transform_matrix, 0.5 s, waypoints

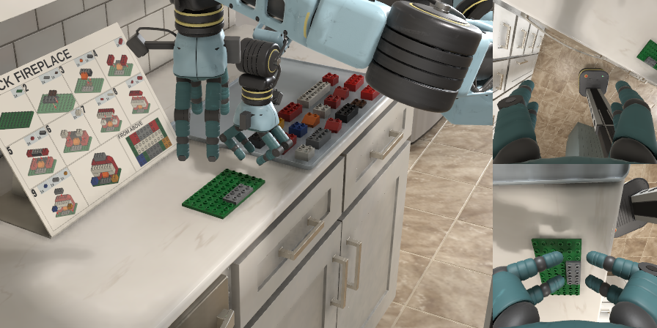R 423 -172 968, 3 3 -100, -90 44 -1, 27, tips 19 -21 109, 19 21 109, -19 21 109, -19 -22 109. L 453 292 1274, 0 0 -100, 0 -100 0, 112, tips 19 66 131, 19 -66 131, -19 -66 131, -19 66 131. Base. Camera 315 1206 1726, 8 -87 -48, -100 -8 -1
right matrix: -0.440 -0.897 0.028 0.423 -0.897 0.441 0.030 -0.172 -0.039 -0.012 -0.999 0.968; gripper: 0.027; thumb: 0.019 -0.021 0.109; index: 0.019 0.021 0.109; middle: -0.019 0.021 0.109; ring: -0.019 -0.022 0.109
left matrix: 1.000 0.002 -0.003 0.453 0.002 -1.000 -0.004 0.292 -0.003 0.004 -1.000 1.274; gripper: 0.112; thumb: 0.019 0.066 0.131; index: 0.019 -0.066 0.131; middle: -0.019 -0.066 0.131; ring: -0.019 0.066 0.131
base: 0.000 0.000 0.000

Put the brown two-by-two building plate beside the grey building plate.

right matrix: -0.403 -0.911 0.088 0.319 -0.890 0.413 0.195 -0.357 -0.214 0.000 -0.977 0.986; thumb: 0.019 -0.022 0.109; middle: -0.019 0.021 0.108
left matrix: 1.000 0.002 -0.003 0.452 0.002 -1.000 -0.001 0.290 -0.003 0.001 -1.000 1.274
